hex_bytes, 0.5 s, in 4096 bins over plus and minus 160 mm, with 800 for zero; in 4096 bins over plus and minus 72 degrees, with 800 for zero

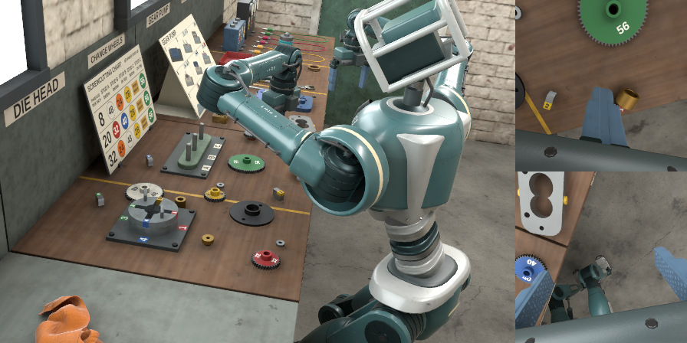R 339 580 1739, 0 100 0, 88 0 47, 110. L 109 622 1421, -2 100 0, 65 1 76, 0. Base. Camera 760, 4 47 88, 100 -9 0

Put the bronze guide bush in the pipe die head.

8008008008008008000007DC93D94B80F6528807C7800800800
